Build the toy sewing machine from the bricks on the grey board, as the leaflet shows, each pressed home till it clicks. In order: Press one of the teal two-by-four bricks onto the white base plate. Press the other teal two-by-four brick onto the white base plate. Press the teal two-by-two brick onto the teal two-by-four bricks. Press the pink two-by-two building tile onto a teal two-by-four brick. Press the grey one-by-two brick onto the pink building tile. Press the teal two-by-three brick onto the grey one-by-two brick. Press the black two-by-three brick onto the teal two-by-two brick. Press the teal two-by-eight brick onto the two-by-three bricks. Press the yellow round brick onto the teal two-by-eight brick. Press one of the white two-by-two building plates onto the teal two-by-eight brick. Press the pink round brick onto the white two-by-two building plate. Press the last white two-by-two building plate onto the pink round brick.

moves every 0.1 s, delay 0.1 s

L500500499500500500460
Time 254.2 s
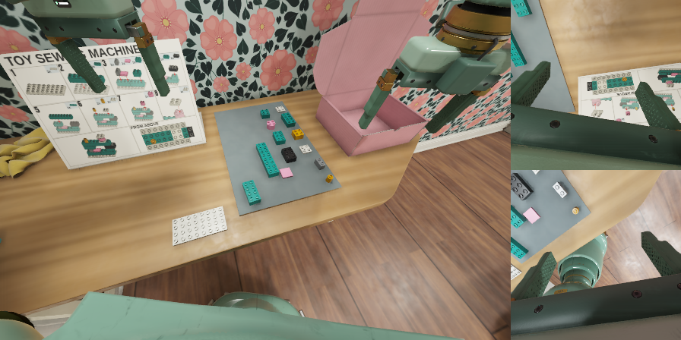C553 R566552312501600499600499491110e620510266 L447539324500600501400500510110e390501281 E506553

L505505497500499500460
R500499499 L514513495500497500468
L524522491500495500500
L533529488500493500500
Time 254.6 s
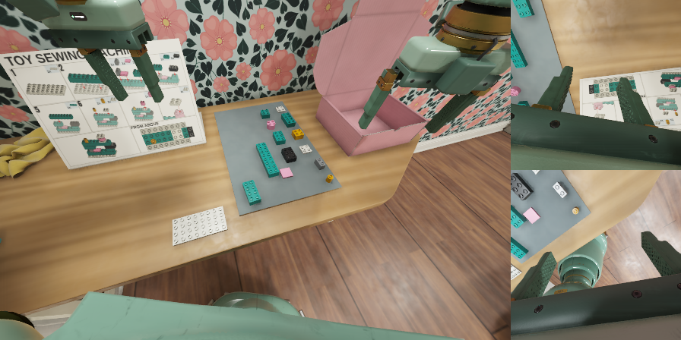C553 R566552312501600499600499491110e620510266 L452545322500600501400500506058e392502284 E506553

L537534486500492500500
L538536486500492499500
L538536486500492499500
L539535486500492499500
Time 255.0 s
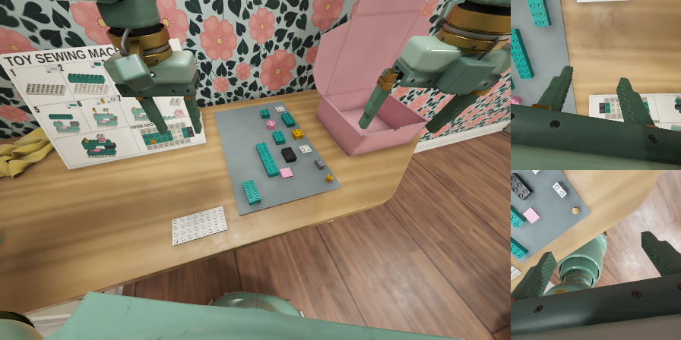C553 R566552312501600499600499491110e620510266 L466558317500600501400500495058e398503290 E506553

L539535486500492499500
L538536486500492499500
L537537486500492499500
L537537486500492499500
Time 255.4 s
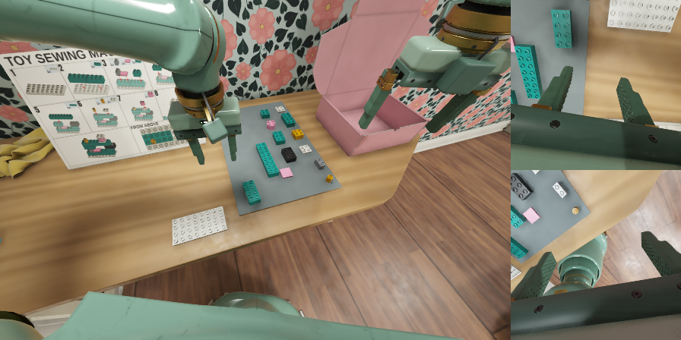C553 R566552312501600499600499491110e620510266 L485576311500600500402500482058e415506301 E506553

L533535488500492500500
L527533490500493500500
L519528493500495499500e520518511
L511522496500496499500
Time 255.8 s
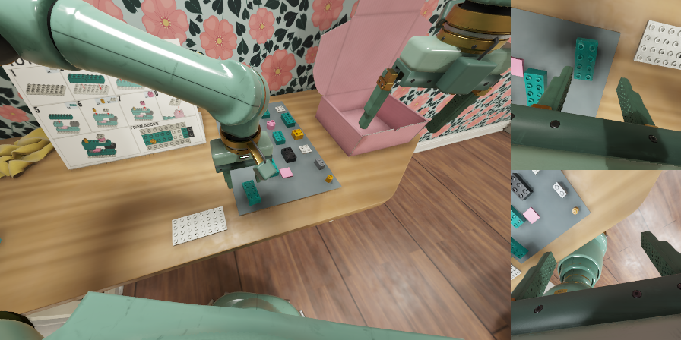C553 R566551312501600499600499491110e620510266 L496590306499600500404499472058e428512307 E506553

L505514499
L502505499501499499500
hold
hold
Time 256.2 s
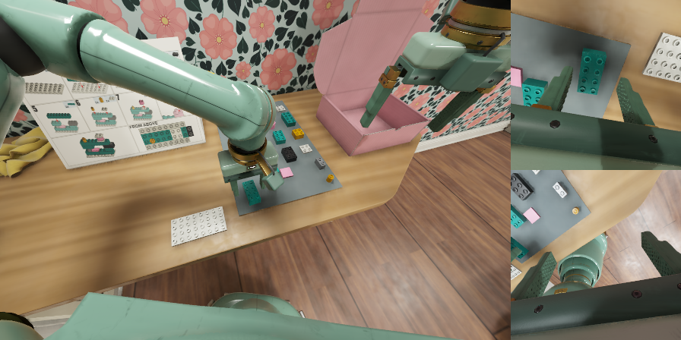C553 R566551312501600499600499491110e620509266 L498593306500600500405500470058e430514308 E506553

L500500501500500500488
L501501503500499500500
L501502504501498500500
L502503505501498500500
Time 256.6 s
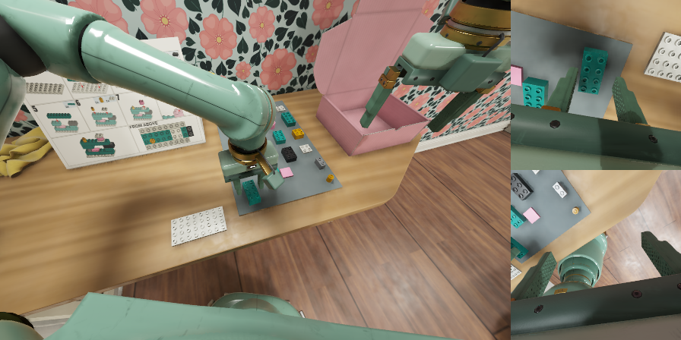C553 R566551312501600499600499491110e620509266 L498593306500600500405500469046e430514308 E506553

L502504504501498500500
L501508502
L500512500
L500512500
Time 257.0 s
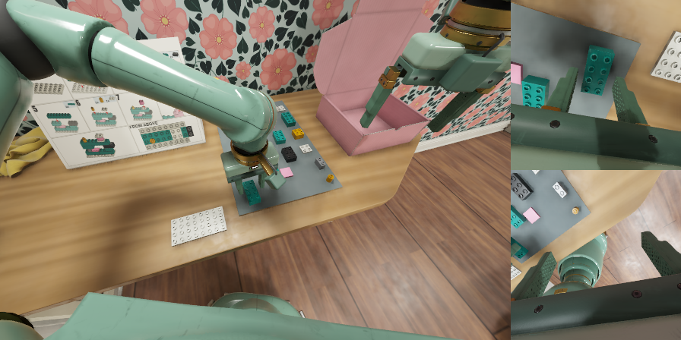C553 R566551312501600499600499491110e620509266 L499597308500600501406500467046e431516309 E506553

L500510500
L500507499
L500504499
hold
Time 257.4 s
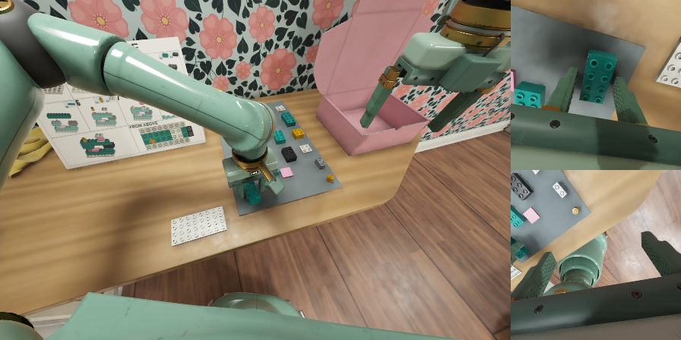C553 R566551312501600499600499491110e620509266 L499600308500600501406500467046e432518309 E506553

L500500500
L500500500500500500474
hold
hold
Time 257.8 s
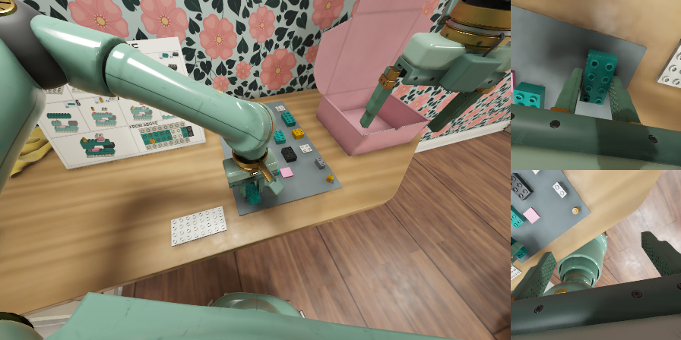C553 R566551312501600499600499491110e620509266 L499601308500600501406500467031e432519309 E506553

hold
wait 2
L499488499
L498475499500502500500
L490465496499507500500
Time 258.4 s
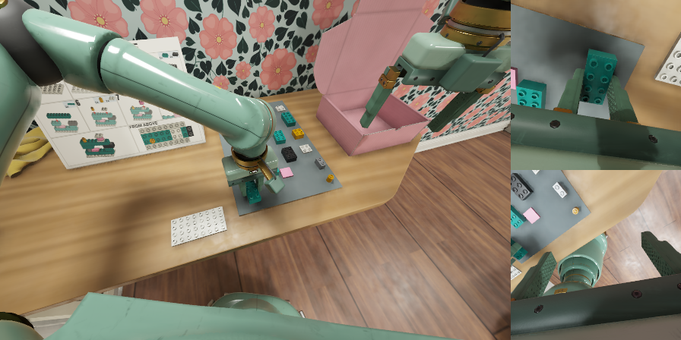C553 R566551312501600499600499491110e620509265 L499597308500600502405501467030e431517309 E506553

L479464493499511500500
L465476490499513500500
L456491488499514501500
L456501487499513501500
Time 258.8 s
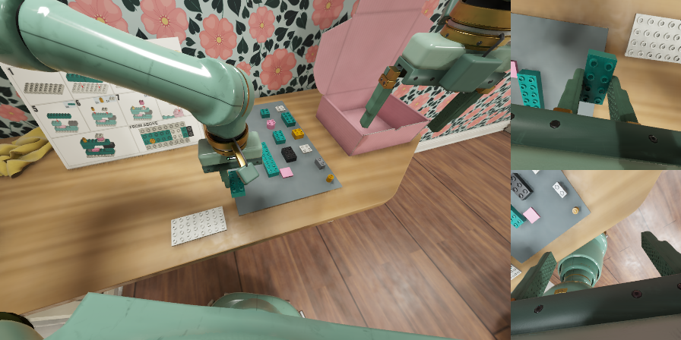C553 R566551312501600499600499491110e620509266 L488586305501600501401501483030e420510305 E506553

L462504489500511501500
L471504491500508501500
L480503493499505501500
L489502496499503500500
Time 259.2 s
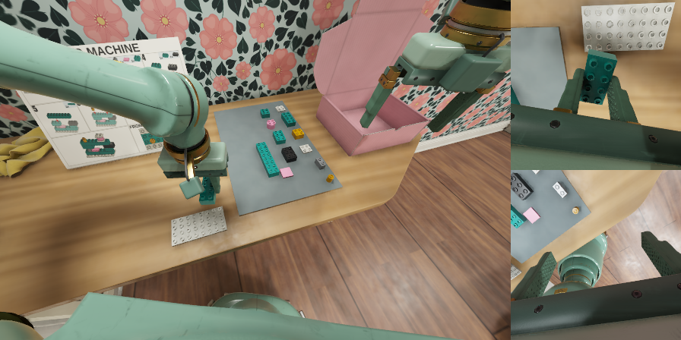C553 R566551312501600499600499491110e620509266 L473587301500600500400500498030e403513298 E506553

hold
hold
hold
B501498500
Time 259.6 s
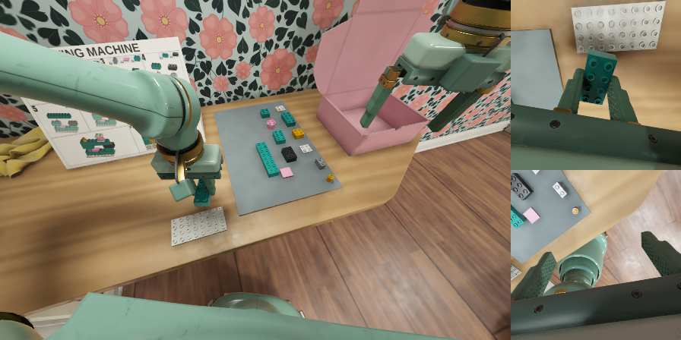C553 R566551312501600499600499491110e620509266 L472587300500600500400500499030e401514297 E506553

B502491501
B504482501
L502500499500500501500 B507472501
B510463502
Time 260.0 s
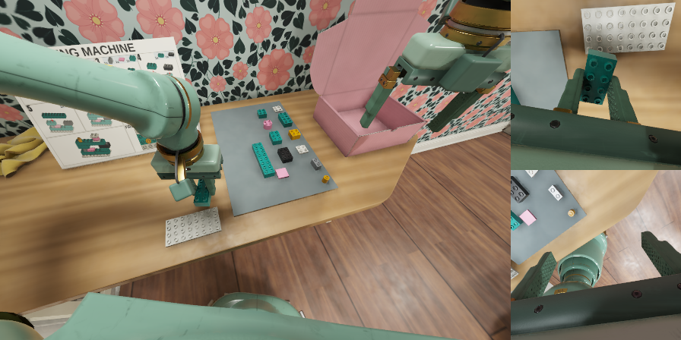C553 R566551312501600499600499491110e620509266 L472587300500600500400500499030e402514298 E506553

B512455503
L501499500 B514449503
B515443504
B516438504
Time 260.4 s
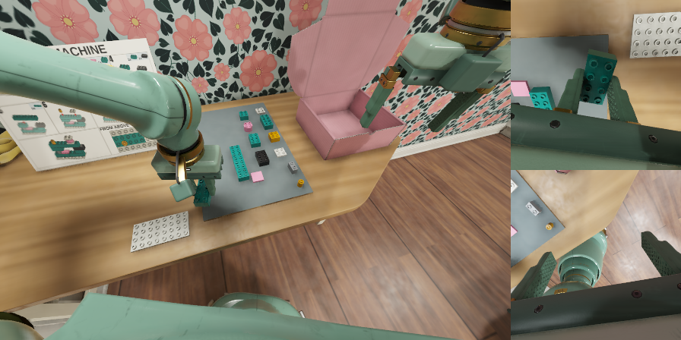C553 R566551312501600499600499491110e620509266 L472587300500600500400500499030e402514298 E506553

B517434504
B518433504
B518432504
B517435504
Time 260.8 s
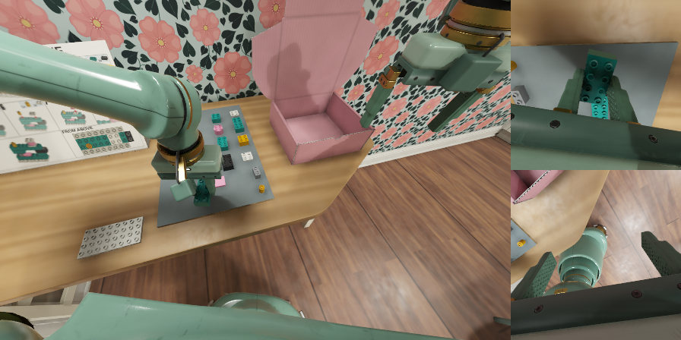C553 R566551312501600499600499491110e620509265 L472587300500600500400500499030e402514298 E506553

B516437504
B515442503
B514448503
B512455503
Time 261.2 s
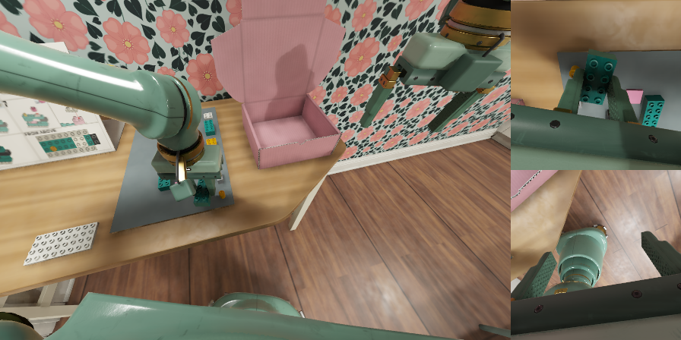C553 R566551312500600499600499491110e620509266 L472587300500600500400500499030e401514298 E506553

B510463502
B508472501
B505481501
B502491501
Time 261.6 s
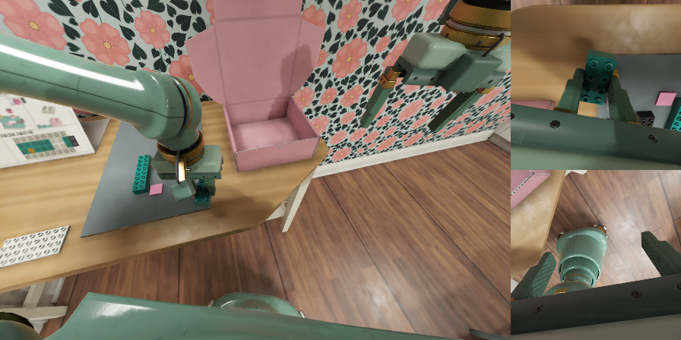C553 R566551312500600499600500491110e619509265 L472587300500600500400500499030e401514297 E506553

hold
hold
hold
hold
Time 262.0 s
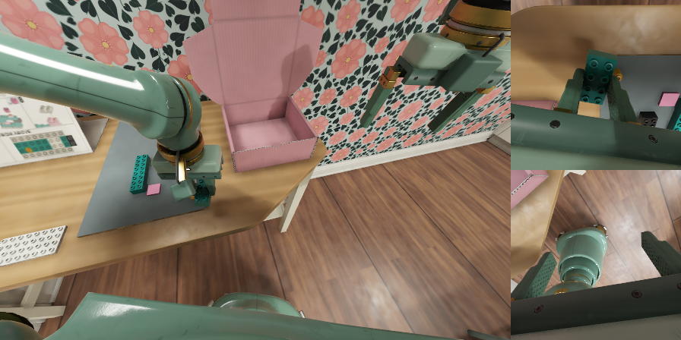C553 R566551312501600499600499491110e620509266 L472587300500600500400500499030e402514298 E506553

hold
hold
hold
hold
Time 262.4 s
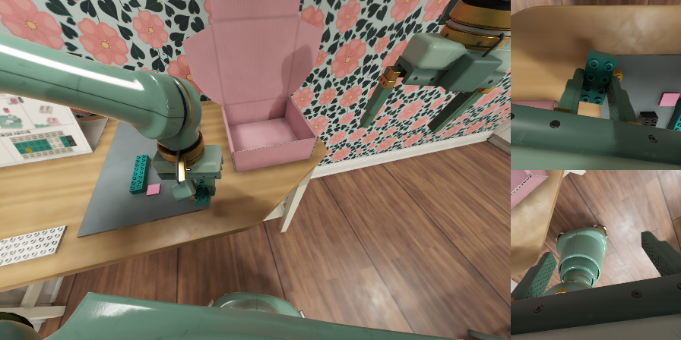C553 R566551312501600499600499491110e620509266 L472587300500600500400500499030e402514298 E506553

hold
E514499
E541496
E576493
E605490
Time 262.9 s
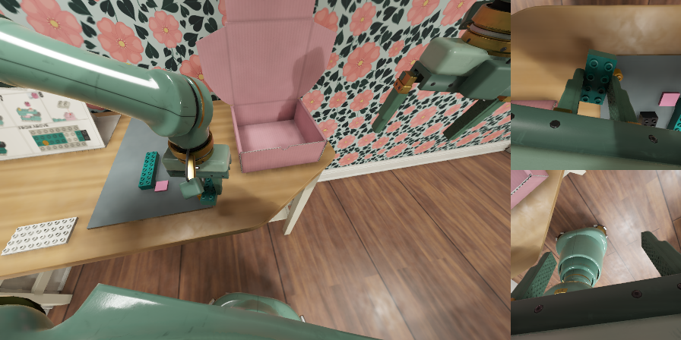C552 R576551302501600499597499477110e624510249 L481588304500600500401500513030e412514310 E513552

E621488
E619488
E600490
E566494
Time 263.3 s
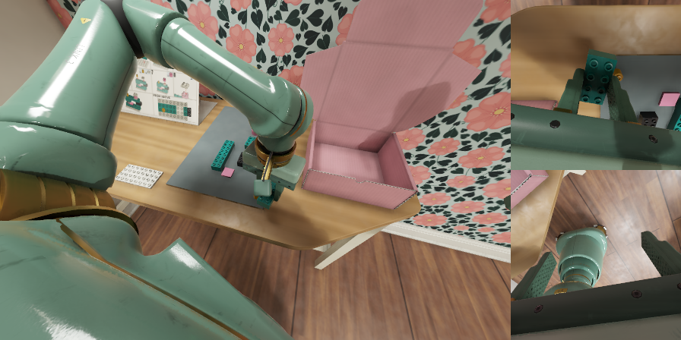C549 R601552257500600499575499434110e617510188 L518588304500600500419500558030e460515343 E542549

hold
hold
hold
hold
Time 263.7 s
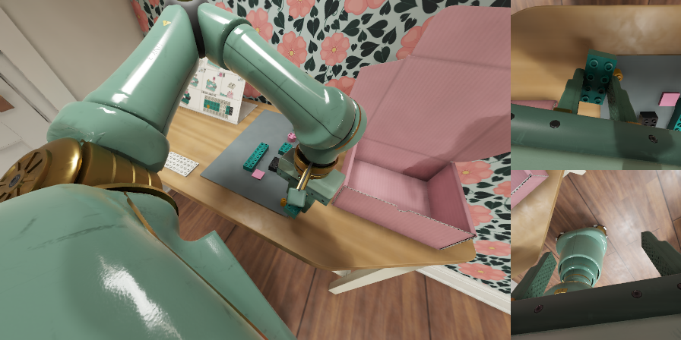C549 R603552245500600499566499425110e611511174 L527589301500600500426500568030e474515347 E549549

hold
hold
L490500508500504500500
L479500519500509500500
L468500529500514500500
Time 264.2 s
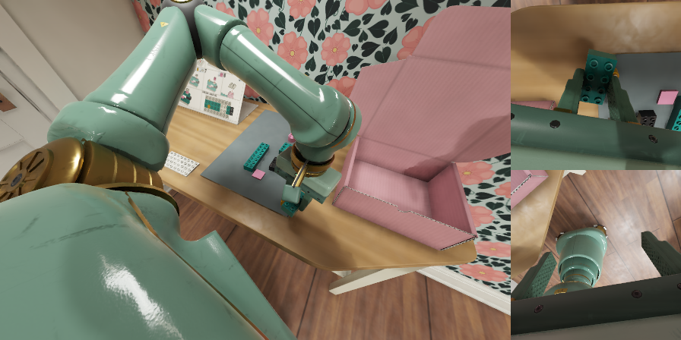C549 R603552245500600499566499425110e611511174 L524589304500600500429500571030e472516348 E549549

L461501535500517500500
L458501538500518500500
L457501538501518500500
L457500537501519501500
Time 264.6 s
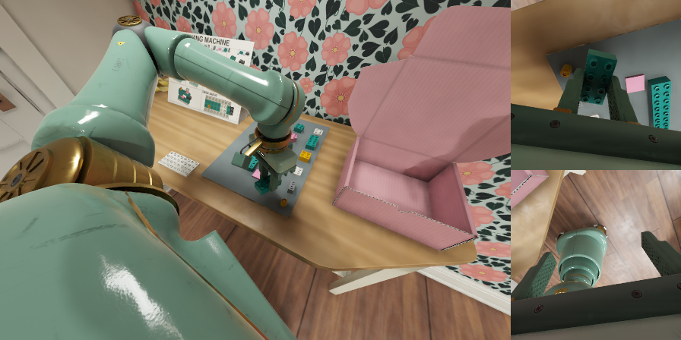C549 R603552245500600499566499425110e611511174 L506589321501600499452501587030e439527348 E549549

L456500537501519501500
L454501535501519501500
L452501532501519501500
L450500528501518501500
